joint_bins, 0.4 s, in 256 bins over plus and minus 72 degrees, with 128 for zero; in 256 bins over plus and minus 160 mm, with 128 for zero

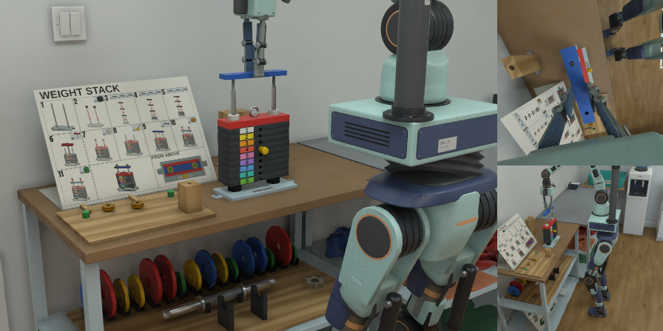R joints -8 14 7 112 -1 54 106, 444 102 303, 1 1 -100, -100 2 -1, 29. Torso joints 430. Base. Camera -852 1012 502, 79 -55 -27, -57 -82 0

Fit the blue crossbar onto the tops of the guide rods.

128 131 128 130 128 123 128 0 128 128 128 128
